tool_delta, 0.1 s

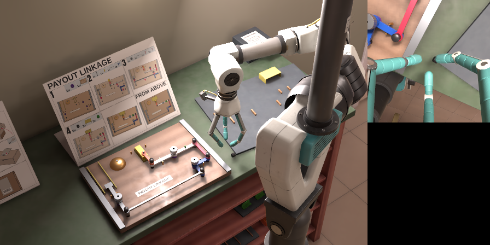R 83 1315 1260, 0 100 0, 85 0 53, 26, tips 0 -20 200, 17 9 200, -16 9 200. Base. Camera 1395, -3 70 72, 100 4 0

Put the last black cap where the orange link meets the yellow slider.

R494515525500500505499t500500500i500500500m500500500 B500500500
